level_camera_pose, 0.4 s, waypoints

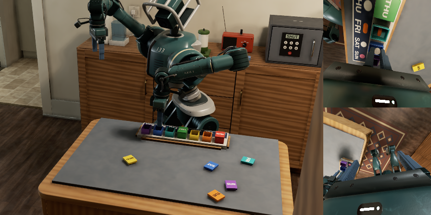R -272 609 1863, 0 100 0, -38 0 92, 110. L 16 821 1599, -2 100 0, -21 0 -98, 17. Base. Camera 905, 1 43 90, 100 -3 0
R432652716500600500462500592110 L504705650498600500479500402017 B500500500

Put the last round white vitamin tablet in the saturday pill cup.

L502707651499600500478500402014
